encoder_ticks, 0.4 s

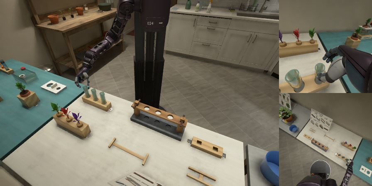R joints -37 18 40 105 31 -36 52, 259 -476 140, 51 19 -84, 34 -94 0, 40, tips 13 15 104, 20 66 105, 5 67 105, -8 34 55, -18 32 50. Torso joints 867. Base. Camera 1035 -156 724, -75 5 -66, 7 100 0
1628,2252,2500,3237,2405,1637,2644,40,13,15,104,20,66,105,5,67,105,-8,34,55,-18,32,50,867,0,0,2048

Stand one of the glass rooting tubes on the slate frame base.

1657,2244,2482,3205,2385,1652,2636,32,13,17,104,20,63,105,5,63,105,-8,34,55,-17,32,50,867,0,0,2048
